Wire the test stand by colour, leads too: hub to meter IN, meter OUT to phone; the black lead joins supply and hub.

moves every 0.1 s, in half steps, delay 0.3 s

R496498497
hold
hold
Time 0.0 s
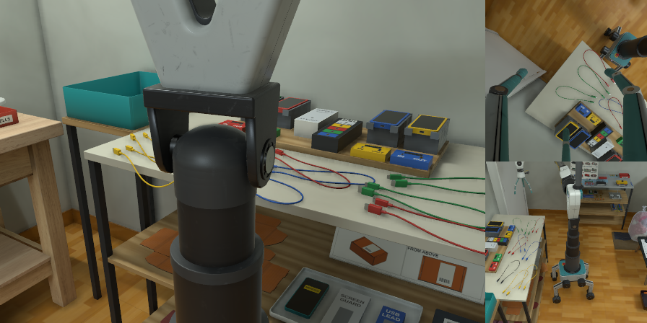C521 R639516437500600500407500536175t500404700i583548700m417548700e629433348

R497496499
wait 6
R496494497t500506500i495497500m505497500
R496490497t500512500i490494500m510494500
Rt500512500i490494500m510494500
Rt500511500i491495500m509495500
R496496500t500511500i490495500m510495500
Rt500511500i491495500m509495500
Rt500511500i491495500m509495500
Rt500511500i491494500m509494500
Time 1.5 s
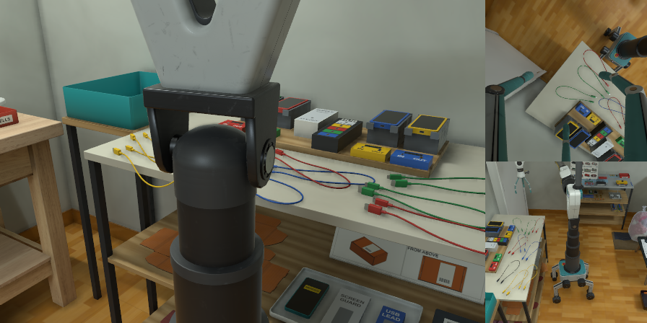C521 R639515436500600500407500536147t500421700i570540700m430540700e628433348

Rt500511500i491494500m509494500
R496496497t500511500i490494500m510494500
R494494497t500511500i490495500m510495500
Rt500511500i490495500m510495500
Rt500512500i490494500m510494500
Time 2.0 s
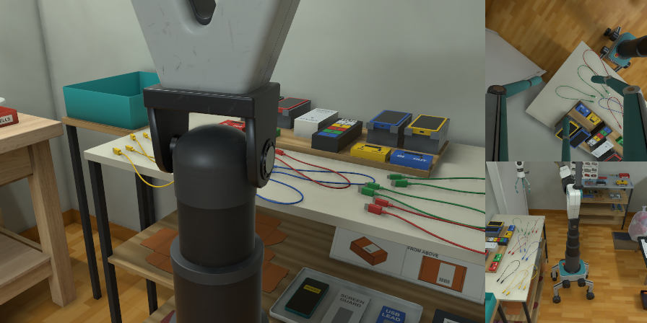C521 R639515437500600500407500536114t500438700i556532700m444532700e628433348

Rt500512492i490494498m510494498
Rt500512481i490494487m510494487
Rt500511473i490494477m510494477
Rt500504487i496497486m504497486
R497502499t500503491i497498487m503498487
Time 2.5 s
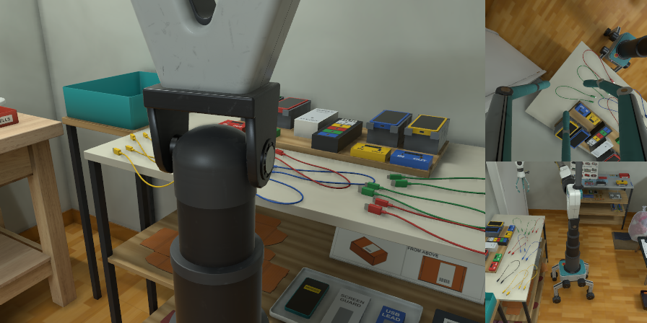C521 R638515436500600500407500536072t500460694i537522698m463522698e628433348

R497514499t500502499i498499500m502499500e495502503
R497530499t500509495i489494497m511494497e490508503
R497542499t500500499i499500499m501500499e488520504
R497554499t500505497i492496494m508496494e491532505
R497564499t500510495i488493492m512493492e494538505
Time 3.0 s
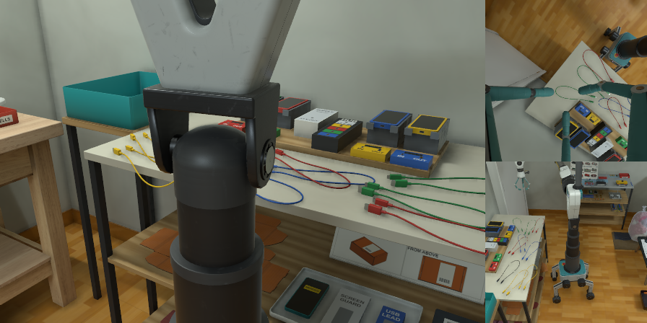C521 R638517436500600500407500536050t500469673i528516678m472516678e627433349

R497562499t500513493i485491491m515491491e497542506
R497554499t500493499i508505496m492505496e497544504
R496550497t500486505i515509502m485509502e499546503
R496546497t500488505e499546503
R497546499e499546503
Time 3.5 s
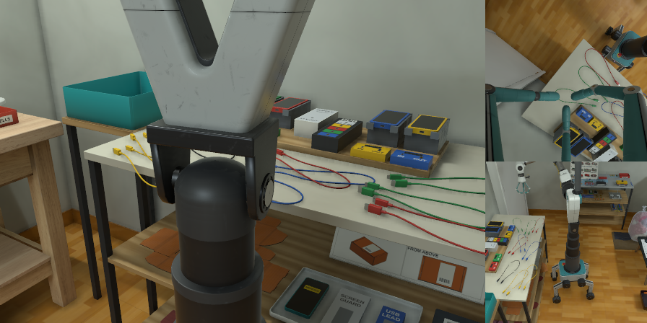C521 R639530437500600500407500536015t500483665i511506667m489506667e626440350

R497550499e500548504
R497552499e500548504
R497552499e502550504
R497546499e502548504
R496544497e502546504
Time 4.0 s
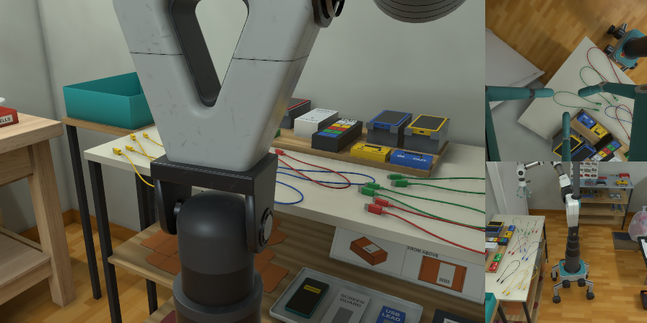C521 R638541437500600500407500536049t500469670i527516670m473516670e625449351

R496542497e500542504
R496542497e500542504
R497536499e499540503
R496526497e496536500
Re496520500
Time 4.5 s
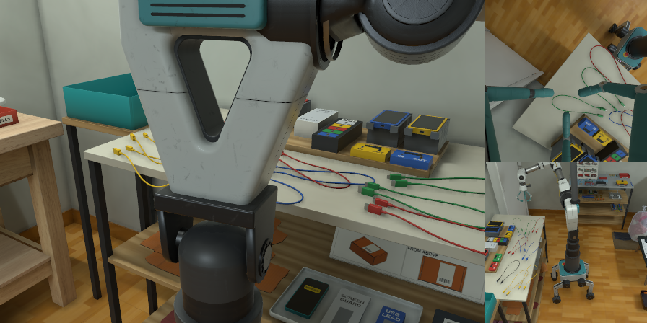C521 R638552437500600500407500536049t500469670i527516670m473516670e624457351

hold
hold
hold
hold
hold
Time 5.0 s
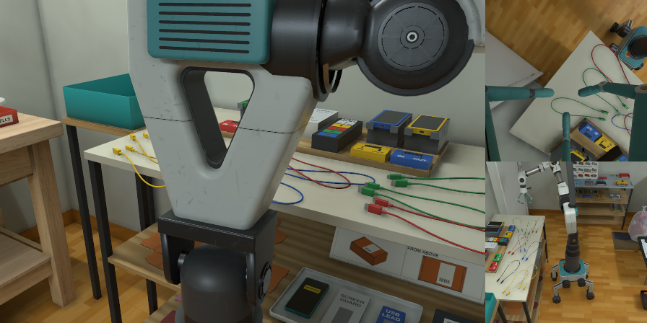C521 R638557437500600500407500536049t500469670i527516670m473516670e623461351

hold
B501504499
B503513496
B505523492
B507534489
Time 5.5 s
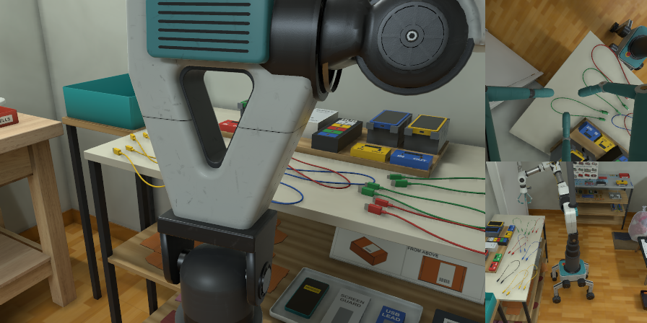C521 R638557436500600500407500536049t500469670i527516670m473516670e623461351

B509543486
B511550483
B512556481
B513560480
B514563479
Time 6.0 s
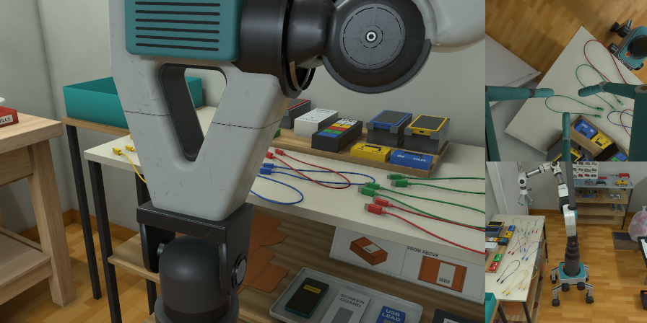C521 R629557439500600500408500539049t500469670i527516670m473516670e610460355

B514564478
B514564478
B514562479
B513558481
B512553483
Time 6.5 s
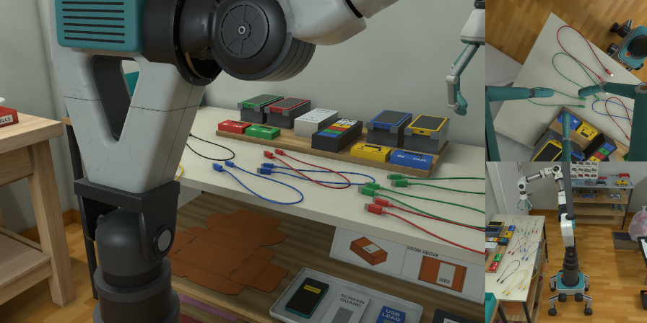C521 R602557449500600500412500547049t500469670i527516670m473516670e574460367

B510546485
B508538487
B506528490
B504518494
B502508497
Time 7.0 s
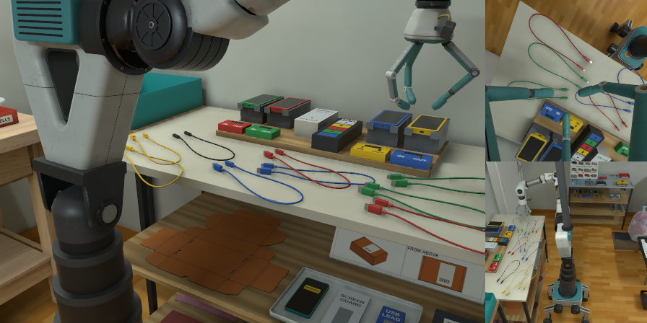C521 R582557458500600500415500553049t500469670i527516670m473516670e551461377

hold
hold
hold
hold
hold
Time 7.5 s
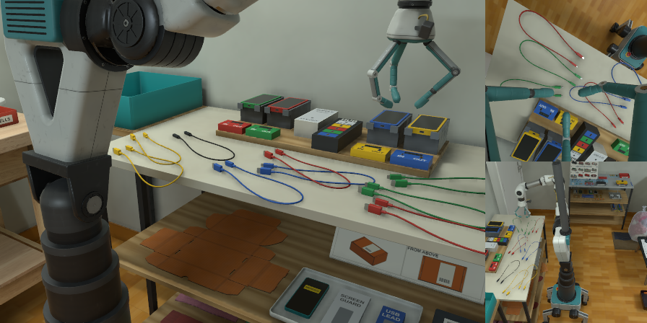C521 R579557460500600500416500554049t500469670i527516670m473516670e547461379

B500500500
R494498501
R496500502504502503500
R495504503507502505500
R492506506514504509500e508526480
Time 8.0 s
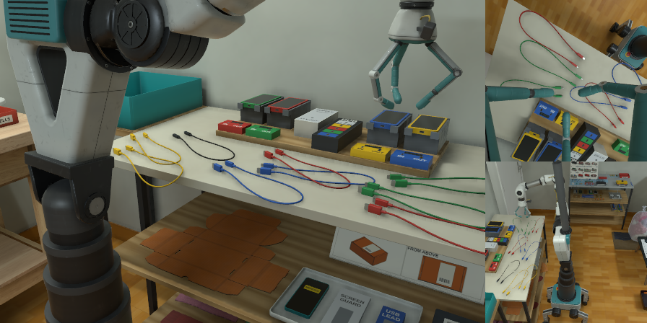C521 R579557460500600500416500554049t500469670i527516670m473516670e546461379

R488508511517506511500e509530475
R485510515519508515500e510536472
R484512522522508516500e513546468
R482514525528508519500e514556466
R479514533532510522500e515564460
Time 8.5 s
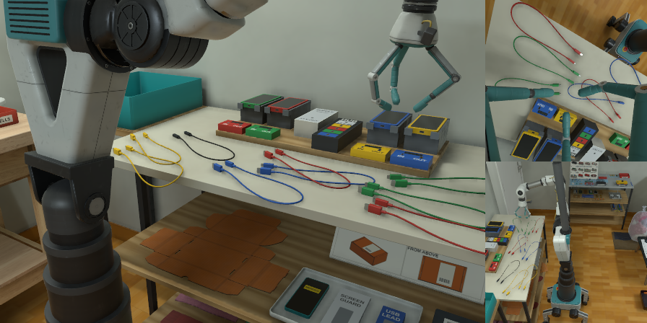C521 R578558462495600507417492556049t500469670i527516670m473516670e547464376

R477512539535512524500e515572460
R475510547538514525500e516580462
R475508556542514528500e515588465
R473504564543516530500e516600467
R472502571544516533500e517606477
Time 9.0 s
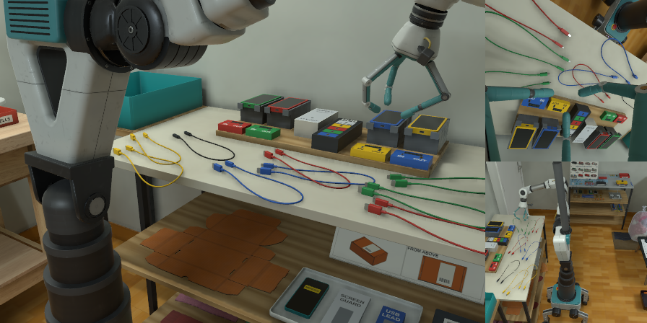C521 R573561471481593531425466557049t500469670i527516670m473516670e550478367

R472498580545518535500e517612484
R472494589549518538500e515622490
R471488596548518540500
R469484604546518541500
R466480612546518544500e511628530
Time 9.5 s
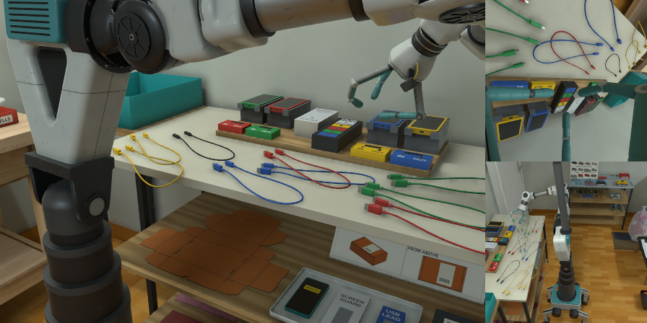C521 R568561486468574559442435549049t500469670i527516670m473516670e553494362

R463478619544518545500e510622545
R456474627540518547500e508614559
R448476633535516549500e506618576
R437474639530512550500e503614591
R422474645524508551500e497608607
